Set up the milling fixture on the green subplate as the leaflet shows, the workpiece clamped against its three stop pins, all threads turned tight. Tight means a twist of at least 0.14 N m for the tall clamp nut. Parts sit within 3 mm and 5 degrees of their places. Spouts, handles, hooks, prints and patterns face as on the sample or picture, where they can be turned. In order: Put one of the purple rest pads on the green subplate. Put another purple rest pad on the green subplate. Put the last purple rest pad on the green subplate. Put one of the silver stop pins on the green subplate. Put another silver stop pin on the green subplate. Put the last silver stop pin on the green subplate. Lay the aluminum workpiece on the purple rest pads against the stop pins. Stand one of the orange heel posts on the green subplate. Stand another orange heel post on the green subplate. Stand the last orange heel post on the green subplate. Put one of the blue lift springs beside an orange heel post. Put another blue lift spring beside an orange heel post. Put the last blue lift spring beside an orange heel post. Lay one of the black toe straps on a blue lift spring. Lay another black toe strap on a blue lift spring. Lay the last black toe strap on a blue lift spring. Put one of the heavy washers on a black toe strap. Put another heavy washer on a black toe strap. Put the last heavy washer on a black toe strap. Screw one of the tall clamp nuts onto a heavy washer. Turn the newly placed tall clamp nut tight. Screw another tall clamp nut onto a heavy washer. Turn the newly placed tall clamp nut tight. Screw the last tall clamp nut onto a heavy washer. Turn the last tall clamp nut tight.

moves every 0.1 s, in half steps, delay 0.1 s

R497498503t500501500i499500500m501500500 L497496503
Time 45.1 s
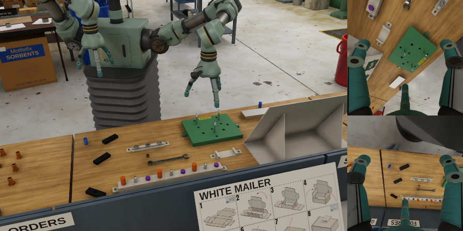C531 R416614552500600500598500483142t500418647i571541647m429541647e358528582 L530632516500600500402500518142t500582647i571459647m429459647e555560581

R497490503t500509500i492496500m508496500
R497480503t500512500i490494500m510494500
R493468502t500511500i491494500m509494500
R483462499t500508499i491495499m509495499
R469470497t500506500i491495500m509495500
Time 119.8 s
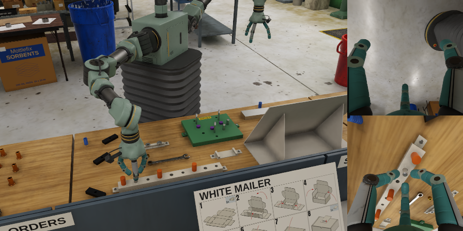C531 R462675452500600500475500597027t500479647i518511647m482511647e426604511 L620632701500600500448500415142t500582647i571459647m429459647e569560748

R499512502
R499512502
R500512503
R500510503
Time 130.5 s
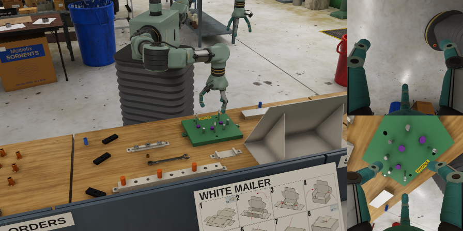C531 R544660546500600500457500590099t500442646i550529647m450529646e482591513 L599632734500600500465500406142t500582647i571459647m429459647e540559771

hold
hold
hold
hold
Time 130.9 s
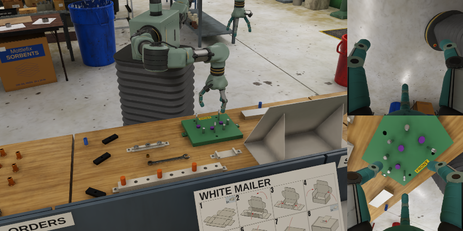C531 R543659547500600500457500590099t500442646i550529647m450529646e482591513 L599632735500600500465500406142t500582647i571459647m429459647e539560771

hold
hold
hold
hold
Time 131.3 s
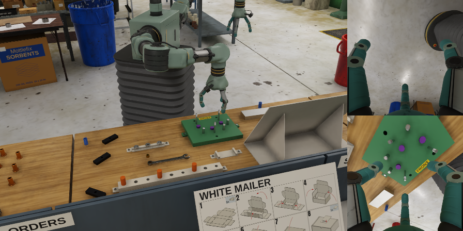C531 R544660546500600500456500590099t500442646i550529647m450529646e482591513 L599632734500600500465500406142t500582647i571459647m429459647e540559771

R499492502
R502490501500496500500
R509492502500488500500
R513496503500480500500
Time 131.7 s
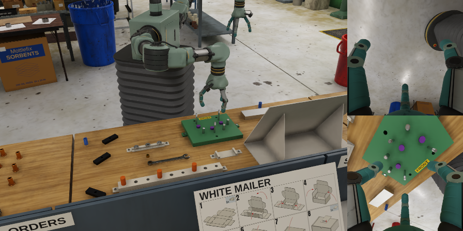C531 R544659547500600500456500590099t500442646i550529647m450529646e482591513 L599632734500600500465500406142t500582647i571459647m429459647e540560771

R519502506500470500500
R522504508500462500500
R528504511500456500500
R531504510500452500500
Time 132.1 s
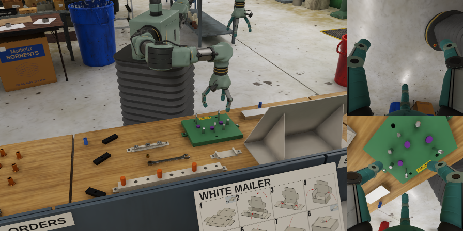C531 R548659548500600500440500580099t500442646i550529647m450529646e485590514 L599632734500600500465500406142t500582647i571459647m429459647e540560771

R531504510501450498500
R531506510501450498500
R531504510501450498500
R531504510500452500500
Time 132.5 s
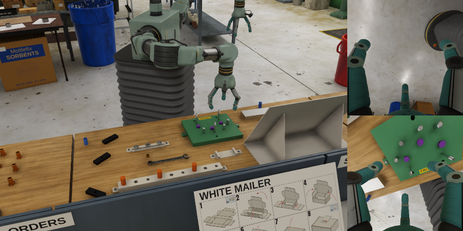C531 R552660549500600500422500563099t500442646i550529647m450529646e491589516 L599632734500600500465500406142t500582647i571459647m429459647e540559771

R531504510500452500500
R532506509498452499500
R532506509500450497500
R532506509501450498500
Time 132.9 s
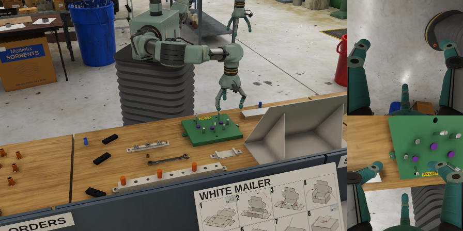C531 R559662551500600500406500535099t500442646i550529647m450529646e497589519 L599632735500600500465500406142t500582647i571459647m429459647e540559771

R531504510500450500500
R531504510500452500500
R531504510500452500500
R529504509501452498500
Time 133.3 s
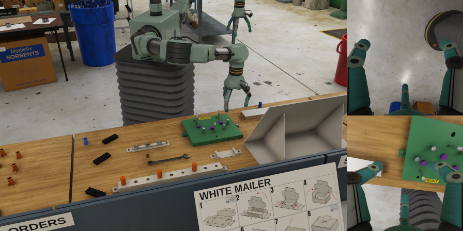C531 R564663553500600500401500510099t500442646i550529647m450529646e502589521 L599632734500600500465500406142t500582647i571459647m429459647e540560771

R531504510501450498500
R530506507501452498500
R532506509498450499500
R532506509498452499500
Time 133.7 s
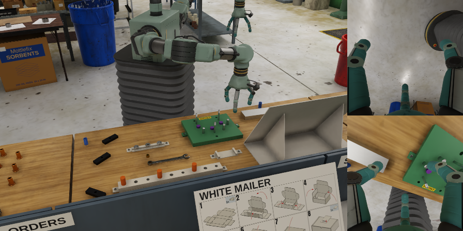C531 R570664555500600501402500478099t500442646i550529647m450529646e507589524 L599632735500600500465500406142t500582647i571459647m429459647e540560771

R531504510500450500500
R529504509500452500500
R529504509500452500500
R531504510501452498500
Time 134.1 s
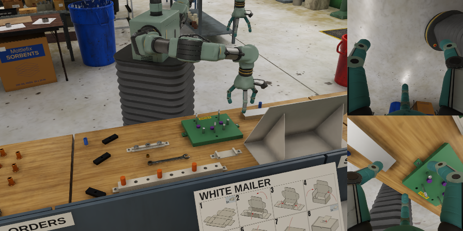C531 R576665556500600500413500451099t500442646i550529647m450529646e513589528 L599632735500600500465500406142t500582647i571459647m429459647e540560771

R531504510501450498500
R532504509501450498500
R530506507500450500500
R530506507500452500500
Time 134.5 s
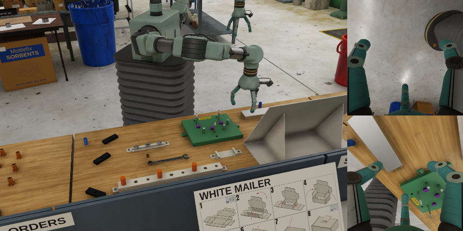C531 R582666558500600500430500428099t500442646i550529647m450529646e518589531 L599632735500600500465500406142t500582647i571459647m429459647e540560771

R529506509500452500500
R531504510500452497500
R531504510500450497500
R531504510500450497500
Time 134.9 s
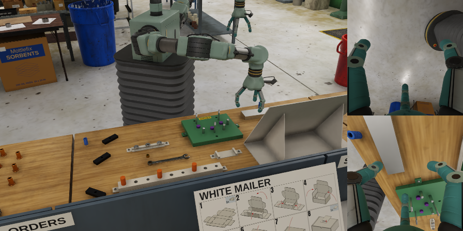C531 R586668559500600500450500413099t500442646i550529647m450529646e522590535 L599632735500600500465500406142t500582647i571459647m429459647e540560771

R530504507500450500500
R532506509500450500500
R530506507500452500500
R531506510500452500500
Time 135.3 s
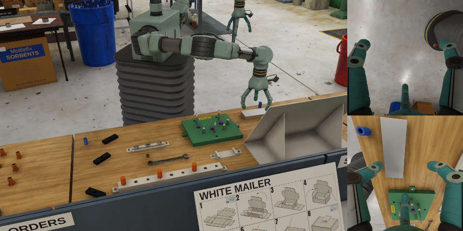C531 R593669561500600500481500402099t500442646i550529647m450529646e527591540 L599632735500600500465500406142t500582647i571459647m429459647e539560771

R528506508501454498500
R525506508501456498500
R519512506501466498500
R515516505500476500500
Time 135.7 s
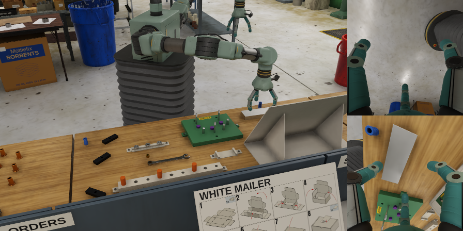C531 R598670563500600500507500400099t500442646i550529647m450529646e531593544 L599632735500600500465500406142t500582647i571459647m429459647e539559771

R509524502
R503526503
R500520500
hold
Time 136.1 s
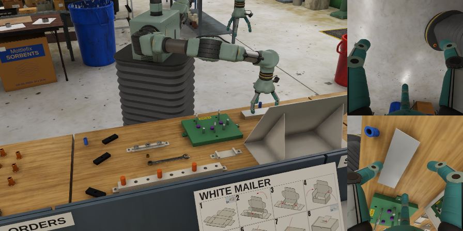C531 R600674564500600500515500401099t500442646i550529647m450529646e534596547 L599632735500600500465500406142t500582647i571459647m429459647e539559771

hold
hold
Rt500491500i491495500m510495500
Ri487493501m512493501
Rt500492500i490495502m509495502
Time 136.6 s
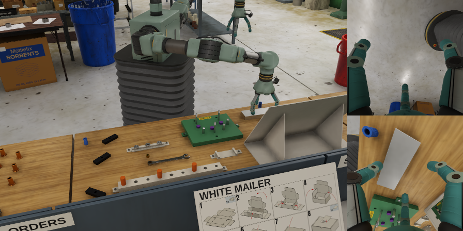C531 R600675564500600500515500401099t500441647i549528647m451528646e534597547 L599632735500600500465500406142t500582647i571459647m429459647e539559771

Rt500493500i491495502m508495502
Rt500494500i491495501m509495501
Rt500494500i490494501m510494501
Rt500497500i490494500m510494500
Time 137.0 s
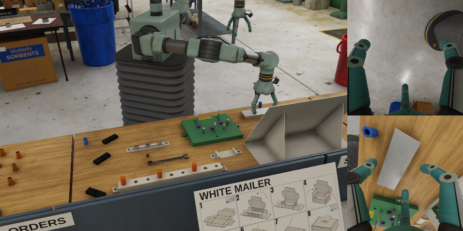C531 R600675564500600500515500401087t500430647i536521649m463521648e534597547 L599632735500600500465500406142t500582647i571459647m429459647e539559771

Ri489494499m510494500
Ri489494499m511494499
Ri489494498m511494498
Ri491494498m510494498
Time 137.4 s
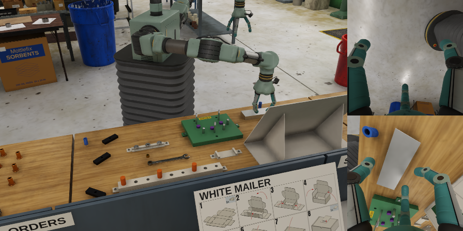C531 R600675564500600500515500401071t500427647i524514648m475514649e534597547 L599632735500600500465500406142t500582647i571459647m429459647e539559771

hold
Ri497498499
hold
R496504499498498499500
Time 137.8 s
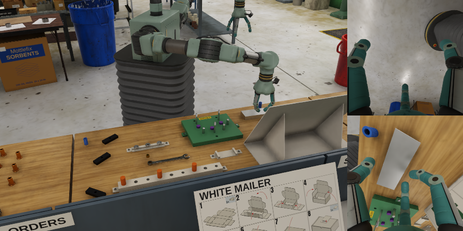C531 R600675564500600500515500401057t500427647i516509647m484509647e534597547 L599632735500600500465500406142t500582647i571459647m429459647e539559771

R496516499498496499500
R494530498500492500500
R495536496501492498500
R497532497501492498500
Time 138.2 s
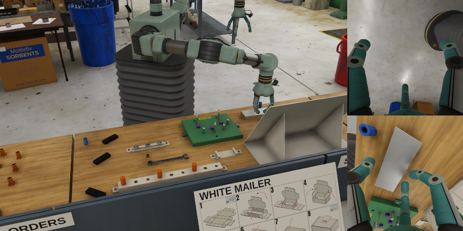C531 R600679563500600500517500402056t500427647i516509646m485509646e534598547 L599632735500600500465500406142t500582647i571459647m429459647e539559771

R497524497
R496518499
R496516499
R496514499
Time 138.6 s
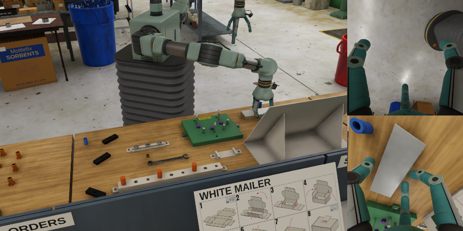C531 R600683563501600500520500402056t500427647i516509646m485509646e534601547 L599632735500600500465500406142t500582647i571459647m429459647e539559771

hold
R497502500
hold
R497498500
hold
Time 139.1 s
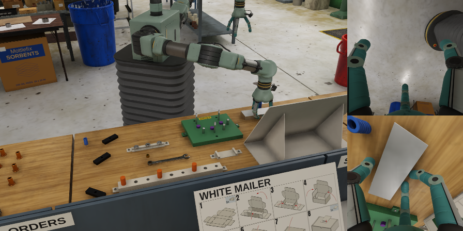C531 R600685563501600500520500402056t500427647i516509646m485509646e534603547 L599632735500600500465500406142t500582647i571459647m429459647e539559771

Rt500512500
Rt500527503
Rt500526502
Rt500526499
Rt500526498i499498500
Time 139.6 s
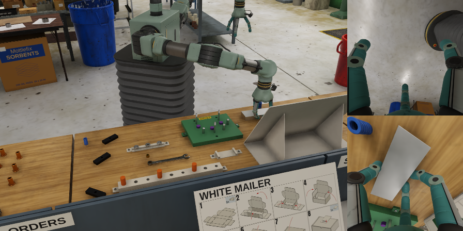C531 R600685564501600500520500402047t500442649i515510647m485510647e534603547 L599632735500600500465500406142t500582647i571459647m429459647e539559771

Rt500526497i499494500m501494499
Rt500526496i499489499m501489498
Rt500527495i497484497m503485497
Ri495483495m505483495
Ri492482494m507483495
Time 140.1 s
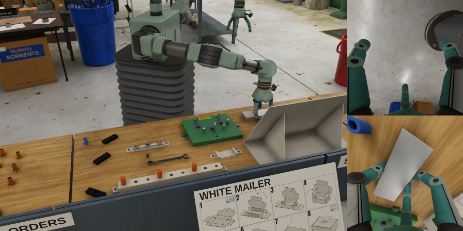C531 R600685563501600500520500402046t500448648i515514648m485514647e534603547 L599632735500600500465500406142t500582647i571459647m429459647e540559771

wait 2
R496484499
R496470499
R493456496
R485448495
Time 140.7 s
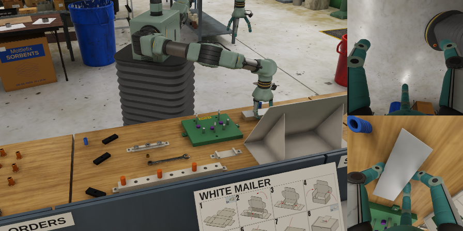C531 R600684563500600500520500402046t500448648i514514648m485514648e534602547 L599632735500600500465500406142t500582647i571459647m429459647e540559771

R474450491
R460456485502498501500
R443458475
R425458465
